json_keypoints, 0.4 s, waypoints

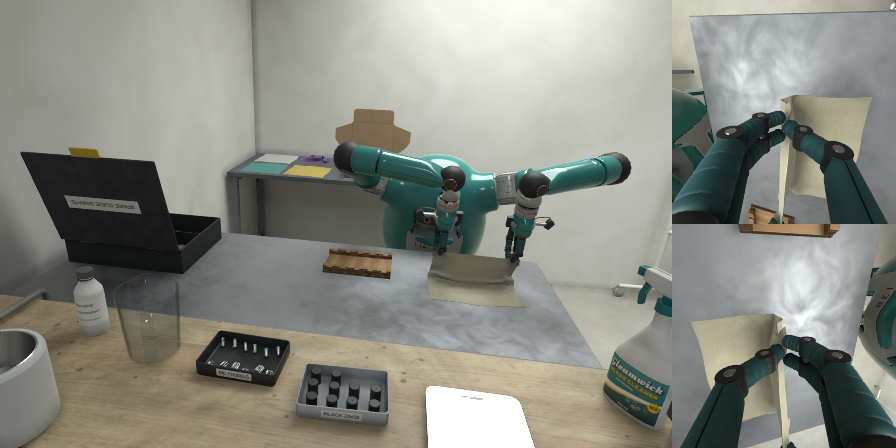R 395 -1 103, -23 0 -97, -97 -2 23, 0, tips 0 -8 147, 12 6 147, -12 6 148. L 393 207 102, -22 -1 -98, 98 2 -22, 0, tips 0 7 146, 12 -6 147, -12 -5 147. Base. Camera 1613 -125 621, -92 -15 -36, -17 98 3
{"right": {"points": [422.3, -0.7, 219.5, 404.7, -0.7, 100.4, 385.3, -1.2, 104.9], "thumb": [0.0, -7.6, 146.8], "index": [11.5, 6.3, 147.4], "middle": [-11.5, 5.9, 147.6]}, "left": {"points": [419.2, 207.8, 218.9, 402.9, 207.1, 99.6, 383.4, 206.7, 104.0], "thumb": [0.0, 7.5, 146.4], "index": [11.5, -6.5, 147.4], "middle": [-11.5, -5.2, 147.2]}, "base": [0.0, 0.0, 0.000]}

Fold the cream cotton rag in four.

{"right": {"points": [463.3, 1.0, 206.4, 434.5, 0.2, 89.5, 415.6, -0.4, 95.9], "thumb": [0.0, 2.1, 142.8], "index": [11.5, -0.6, 144.7], "middle": [-11.5, -1.4, 144.7]}, "left": {"points": [458.7, 208.6, 206.0, 430.8, 207.9, 88.8, 411.8, 207.3, 95.1], "thumb": [0.0, -1.0, 142.7], "index": [11.5, 0.4, 144.6], "middle": [-11.5, 0.5, 144.7]}}
